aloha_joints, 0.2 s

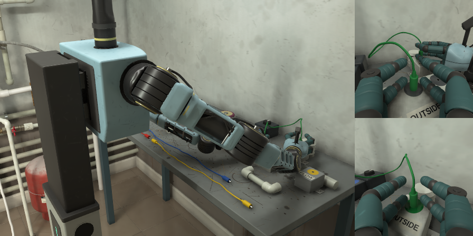R joints 51 30 -80 44 -129 -31 -71, 721 -204 933, 89 45 -4, 45 -89 -2, 22, tips 19 -20 131, 19 18 131, -19 19 131, -19 -19 131. L joints 42 1 -82 59 -65 -40 -152, 607 -119 934, 91 -42 -4, -42 -91 2, 22, tips 19 20 131, 19 -18 131, -19 -19 131, -19 19 131. Torso joints 774. Base. Camera -327 -917 1511, 52 77 -38, 82 -57 -2
[0.732, 0.023, -1.438, 1.033, -1.137, -0.703, -2.651, 0.20, 0.019, 0.020, 0.131, 0.019, -0.018, 0.131, -0.019, -0.019, 0.131, -0.019, 0.019, 0.131, 0.885, 0.518, -1.392, 0.768, -2.252, -0.534, -1.233, 0.19, 0.019, -0.020, 0.131, 0.019, 0.018, 0.131, -0.019, 0.019, 0.131, -0.019, -0.019, 0.131, 0.774, 0.000, 0.000, 0.000]

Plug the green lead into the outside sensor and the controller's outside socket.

[0.730, 0.027, -1.438, 1.040, -1.137, -0.705, -2.653, 0.23, 0.019, 0.021, 0.132, 0.019, -0.020, 0.131, -0.019, -0.021, 0.131, -0.019, 0.021, 0.131, 0.882, 0.523, -1.389, 0.777, -2.250, -0.533, -1.238, 0.23, 0.019, -0.021, 0.131, 0.019, 0.020, 0.131, -0.019, 0.021, 0.131, -0.019, -0.021, 0.131, 0.775, 0.000, 0.000, 0.000]
